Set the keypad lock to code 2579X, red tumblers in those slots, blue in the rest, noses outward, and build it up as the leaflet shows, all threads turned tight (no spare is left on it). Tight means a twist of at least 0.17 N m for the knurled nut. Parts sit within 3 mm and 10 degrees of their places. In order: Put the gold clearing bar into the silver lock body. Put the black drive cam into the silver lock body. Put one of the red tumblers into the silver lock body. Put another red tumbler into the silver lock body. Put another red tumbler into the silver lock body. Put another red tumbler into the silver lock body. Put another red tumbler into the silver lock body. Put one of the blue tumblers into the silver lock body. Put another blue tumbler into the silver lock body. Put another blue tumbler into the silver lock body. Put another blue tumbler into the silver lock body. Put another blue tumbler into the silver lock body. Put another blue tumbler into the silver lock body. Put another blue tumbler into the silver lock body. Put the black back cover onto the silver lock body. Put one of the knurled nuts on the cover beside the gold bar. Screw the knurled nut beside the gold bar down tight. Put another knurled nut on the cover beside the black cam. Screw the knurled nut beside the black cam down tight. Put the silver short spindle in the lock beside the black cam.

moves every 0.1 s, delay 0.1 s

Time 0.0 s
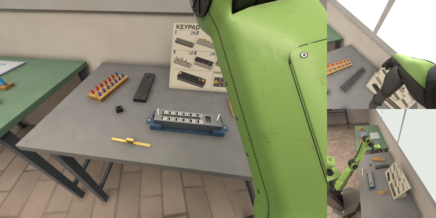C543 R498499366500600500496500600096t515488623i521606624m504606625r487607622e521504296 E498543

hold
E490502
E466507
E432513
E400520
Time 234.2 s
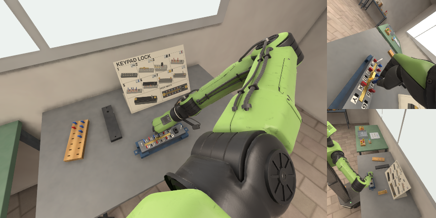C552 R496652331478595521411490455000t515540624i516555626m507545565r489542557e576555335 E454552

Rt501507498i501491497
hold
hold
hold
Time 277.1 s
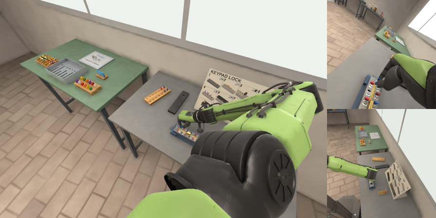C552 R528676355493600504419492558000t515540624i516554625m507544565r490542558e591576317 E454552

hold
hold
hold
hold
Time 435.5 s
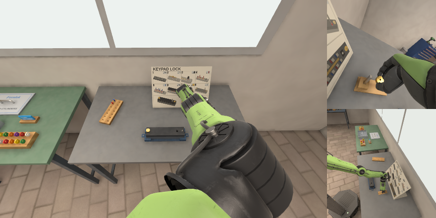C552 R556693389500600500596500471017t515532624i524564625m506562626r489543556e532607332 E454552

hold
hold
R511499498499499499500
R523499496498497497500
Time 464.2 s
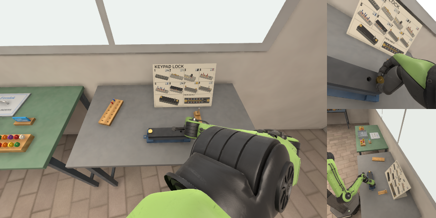C552 R536682351500600501531499595017t514530624i524562625m506562624r490543556e589609291 E454552

R501500501499540499500t503514496
R501500501500540499500t503512497
R501500500501540499500t503509498i499496499m500498500
R501500500503536499500t501503500i500499500m500499500
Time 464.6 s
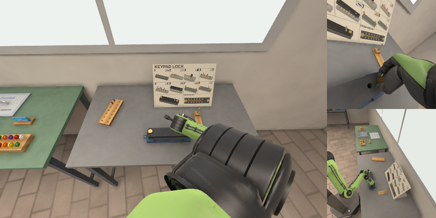C552 R535682351499600500578501562016t513531624i524562625m506562624r490543556e575622291 E454552

R501500500503530498500t500499500i500501500m500501500
R501500500502518499500t500498500i500502500m500502500
R501500500501507499500t500497500i500503500m500503500
Rt501496500i500504500m500504500
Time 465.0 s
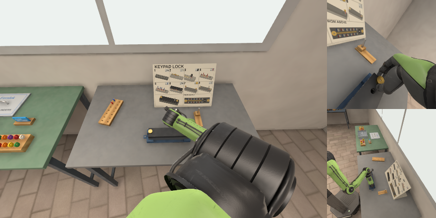C552 R535682351501600504597498524020t513529624i525564626m506563625r490543556e564627293 E454552

Rt502494500i500506500m500505500r500498504
Rt502494500i499504500r500497506
Rt501497500m500503501r500498507
R501499500499492500500t501500500r500499505
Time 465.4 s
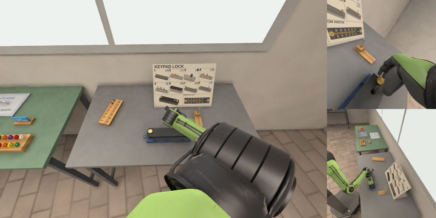C552 R535682351502600504597498523031t515523624i524570626m506569625r490541560e564627294 E454552

R501498501497477501500t500501500r500500504
R501497501497464501500
R501499500498456501500
R500500500499452500500
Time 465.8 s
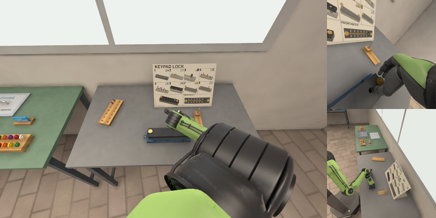C552 R536682351501600501590499543032t515523624i524570626m506570625r490540565e572624292 E454552

R499500500500451499500
R499500499501453500500
R499500499502456501500
R500500499501458502500
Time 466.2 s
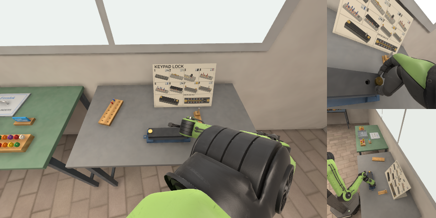C552 R536681352501600501534499594032t515523624i524570626m506570626r490540566e588610291 E454552

R500500500500459501500
R499500500499459500500t500505500i500494500m501495500
R498500501498459500500
R498501500499458500500t500505500i500494500m500494500
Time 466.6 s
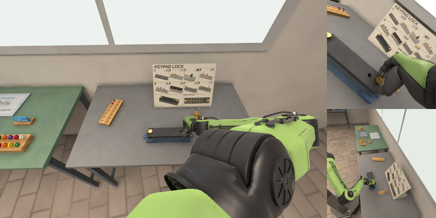C552 R536682351500600501474499597030t515524624i524569626m506569626r490540566e597590301 E454552

R499502500502458499500t500504500m500496500
R499501499506461499500t500503499i500497499m500498499
R499501498508467497500t501509498i499494498m500497498r500500498
R499500498506483498500t501514496i499492497m499495497r500500497
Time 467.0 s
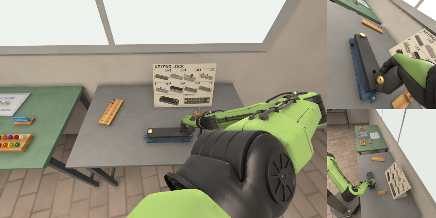C552 R536682351500600504424498565020t515529624i524564626m506563625r490540566e597580309 E454552

R500500500498506501500r500500497
R500500501493524503500t501513496i499491498m500495499r500500497
R500500501493534503500r500500497
R500500501495538502500t502508498i499493498m500498500r500500497
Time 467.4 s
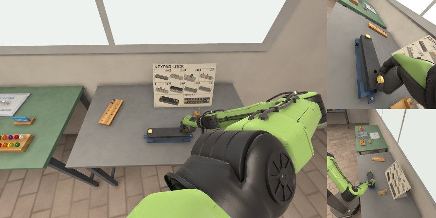C552 R536682351500600505424497565016t514531624i524563625m506561624r490540562e597581308 E454552

R500500500498540502500t502507498i499495498r500501497
R500500499500539501500t502506499m500499500r500501497
R500500499501538500500t502506499i499496499
R500500500501537499500r500501499
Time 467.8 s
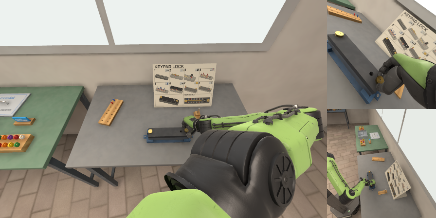C552 R536682351499600500464499593017t514530624i524562625m506561624r490541559e597590301 E454552

R500500500500537499500t503505499m500500499
R499500500499537499500t503506499
R500500501499539499500
R500500501499540500500t503507498i499495498m500498499
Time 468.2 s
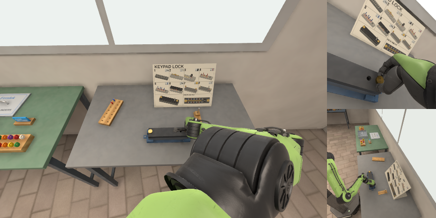C552 R536682351499600501524499597018t514530624i524563625m506562624r490542557e590607292 E454552

R500500501499540500500t503508498m500497500r500501499
R501500501499540499500i499494499
R501499501500540499500t504510497i498493498m500497499
R501500501502538499500t502505499i499497499m500499499
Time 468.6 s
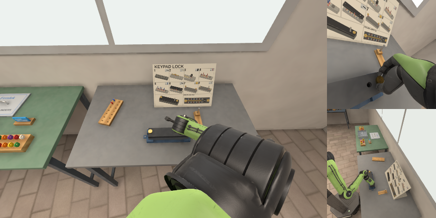C552 R535682351499600500574501568017t514530624i524562625m506561625r490543556e576621290 E454552

R501500501504534499500t499500500i500500499m500500499r500499501
R501499501502517499500t500498500i501502500m500502500
R501498502499490499500t501497500i500503500m500503500
R502497502497467500500t501496500i500504500m500503500
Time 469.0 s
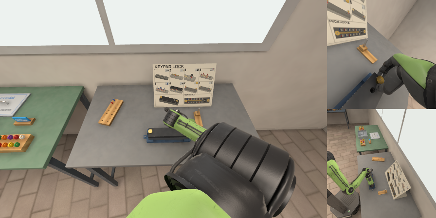C552 R535682351501600503595499530019t513529624i524564625m506563624r490542557e566627293 E454552

R502498501498455500500t501495500i500505500m500505500r500500502
R501499500499452500500t501497500i500504500m500505501r500499505
R500500499501451499500r500499505
R499501499501453500500r500499505
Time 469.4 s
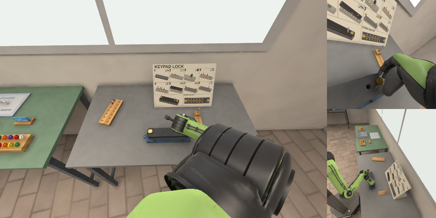C552 R536681352500600500564500576030t514524624i524569625m506568625r490542560e580618291 E454552

R500501500502455501500m500501500r500499504
R500500500501458501500
R500499500500459501500
R499500500498459501500t500504500i500496500m500495500r500500501
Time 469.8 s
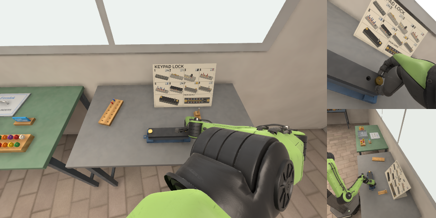C552 R536682352500600502504498600032t515524624i524570625m506570625r490540565e594600295 E454552

R499500500498459500500
R498501500500458499500t500504500i500496500m500495500
R498502500502458499500t500503500i500495500m500496500
R499501499505461499500t500503500
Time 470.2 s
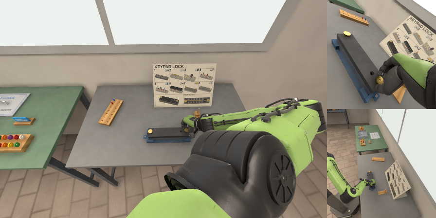C552 R536682351500600500446500584023t515527624i524566625m506565625r490540566e597583306 E454552

R500500498508467498500t500499500i499500500m500499500
R500500498t501506498i499498499m500498499r500500499
R500500500499506501500t501513496i499495498m500495497r500500497
R499500501493524503500t501510498m500495498
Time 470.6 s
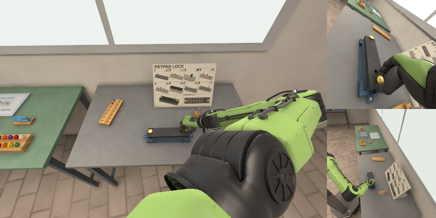C552 R536682351501600509415496553021t515528624i524564625m506563625r490540566e596580309 E454552

R499500501493534503500t501510498m500495498r500500497
R500500501495538502500r500500497
R500499500498539501500t504511497i499495499r500500497
R500500500500539501500r500500497
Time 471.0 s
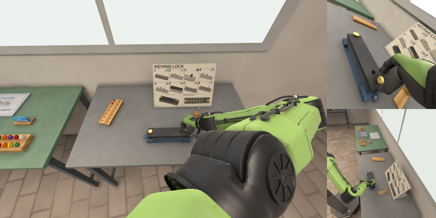C552 R536682351499600500444499583018t514530624i524563625m506562624r490540562e597583306 E454552

R500500500501538500500r500501497
R500500500501537499500m500496499r500501497
R499500501500537499500
R499500501499538499500t502510498r500501498
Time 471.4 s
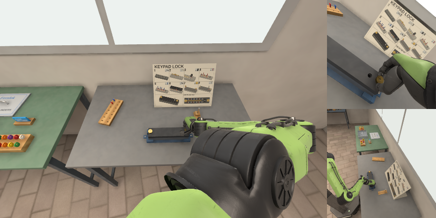C552 R536682351499600501497499600017t515530624i524563625m506562624r490541558e595598296 E454552

R500500501499539499500t502511497
R500500501499540500500t502512497r500501499
R501500501499540500500t503513496i499494498m500495498r500501500
R501500501499540499500
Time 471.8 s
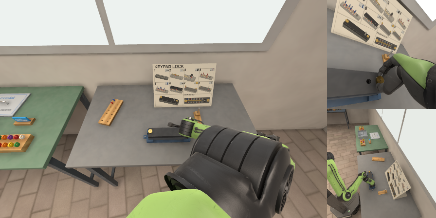C552 R535682351499600500551500586017t514530624i524563625m506562625r490542556e584615290 E454552

R501500501500540499500t503511497i499495499
R501499501502538499500t501506499i499498500m500498500
R501499501504534499500t499500500i499500500m500500501
R501500500503525499500t500498500i500501500m500501500
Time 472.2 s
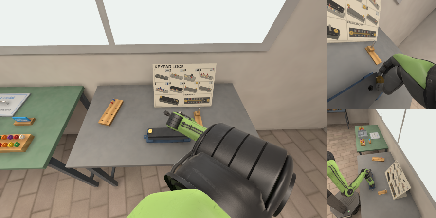C552 R535682351500600501590500544017t514530624i524563625m506562625r490543556e570625292 E454552

R501500500501512499500t501497500i500503500m500502500
Rt501496500i500504500m500504499
Rt501495500i500505500m500506500r500499502
R501500500500500500500r500499505
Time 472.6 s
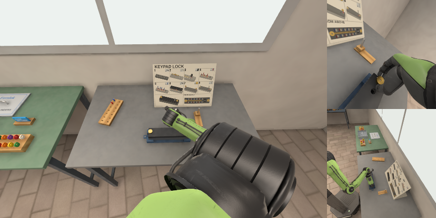C552 R535682351502600504597498523024t514527624i524566625m506565625r490543556e564627293 E454552

Rm500503500r500499505
R501499500499492500500i500501500r500499506
R501498501497477501500m500501500r500499505
R501497501497464501500
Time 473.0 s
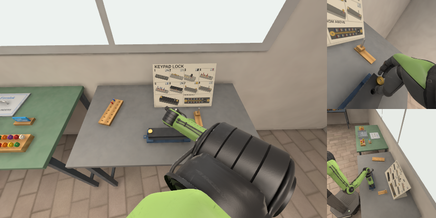C552 R536682351502600503596498527031t515523624i524570625m506570625r490541562e565627293 E454552

R501498500498456501500
R500500500499452500500
R499500500500451499500
R499500500501453500500r500500501
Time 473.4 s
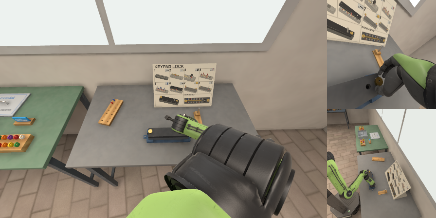C552 R536681352500600500564500577032t515523624i524570625m507570625r490541565e580618291 E454552

R499500499502456501500
R500500499501458502500
R500500500499459501500
R499500501498459500500t500504500i500495500m500495500
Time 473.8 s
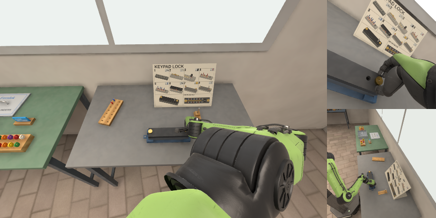C552 R536681351500600502511498599032t515523624i524570625m507570625r490541566e594600295 E454552

R498500501498459500500
R498501500499458499500i500494500m500495500
R498502499502458499500t500503500m500496500
R499501498505461499500t500503500
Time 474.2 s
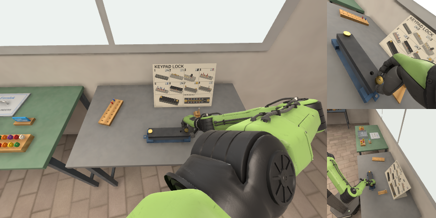C552 R536682351500600500446500584023t515527624i524565626m506565625r490541566e597582307 E454552

R499501498508467498500
Rt500501500i499497500
R500501500498505501500t501507498i499494498m500496498r500500498
R500501501493524503500t501513496i499491497m499493497r500500497
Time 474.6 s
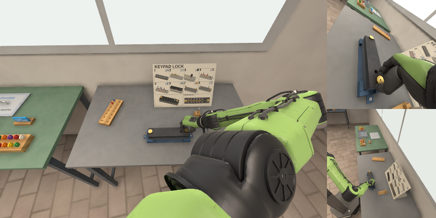C552 R535682351501600509415496552020t515529624i524564626m506563625r490541566e596580309 E454552

R500500501493535502500t502514496r500500497
R501499500496538502500i498492498r500500497
R501499500498539502500r500500497e502523479
R501499500500539501500t503511497i498493498m500496499r500500497
